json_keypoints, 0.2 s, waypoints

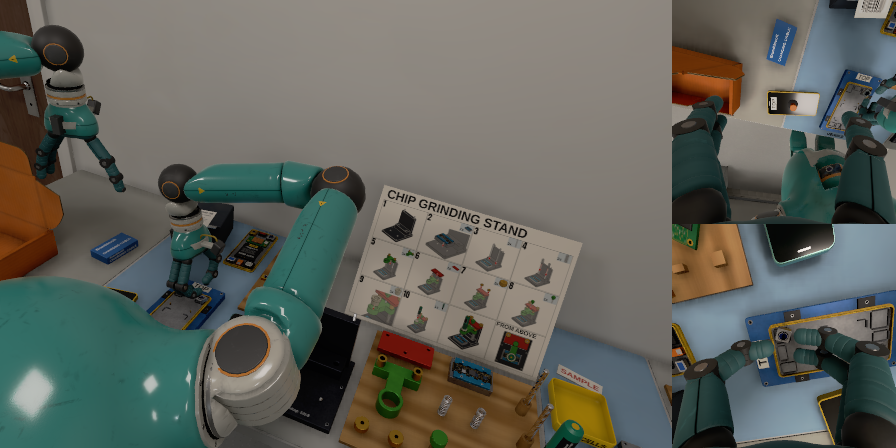R 406 -34 51, -8 -20 -98, -95 30 2, 19, tips 0 -19 130, 12 18 130, -12 17 130. L 436 213 242, 0 0 -100, 0 -100 0, 126, tips 0 75 145, 12 -74 147, -12 -74 147. Base. Camera -237 -314 687, 84 4 -54, 14 -98 16
{"right": {"points": [416.0, -10.4, 168.4, 424.5, -40.0, 50.8, 387.5, -28.2, 51.5], "thumb": [0.0, -18.7, 129.7], "index": [11.5, 17.6, 130.5], "middle": [-11.5, 17.0, 130.5]}, "left": {"points": [436.0, 213.1, 362.3, 436.2, 140.0, 242.3, 436.0, 286.1, 242.3], "thumb": [0.0, 75.1, 145.4], "index": [11.5, -74.0, 146.6], "middle": [-11.5, -74.0, 146.6]}, "base": [0.0, 0.0, 0.000]}

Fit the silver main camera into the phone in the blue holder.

{"right": {"points": [422.6, -10.4, 161.7, 421.9, -44.3, 45.0, 389.1, -23.8, 45.6], "thumb": [0.0, -18.7, 129.6], "index": [11.5, 17.7, 130.4], "middle": [-11.5, 17.1, 131.1]}, "left": {"points": [436.2, 213.0, 362.2, 436.3, 139.8, 242.3, 436.1, 285.9, 242.2]}}
